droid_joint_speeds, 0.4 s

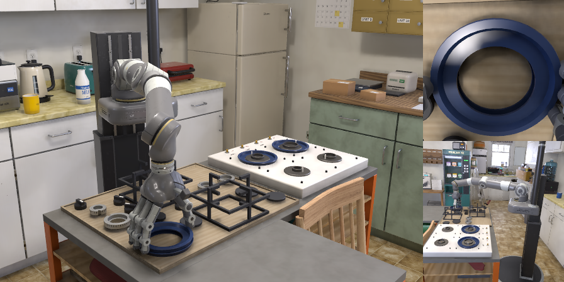R joints 5 80 -32 28 6 91 31, 815 -173 42, 0 0 -100, 20 -98 0, 147, tips 0 -84 177, 30 81 180, 0 87 178, -30 82 179. Torso joints 811. Base. Camera 1862 -597 645, -84 45 -30, 48 88 0

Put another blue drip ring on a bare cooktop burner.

[-0.01, -0.06, 0.00, 0.06, -0.01, 0.01, -0.02, 0.13, 0.000, 0.000, 0.000, 0.000, 0.000, 0.000, 0.000, 0.000, 0.000, 0.000, 0.000, 0.000, 0.000, 0.000, 0.000, 0.000]
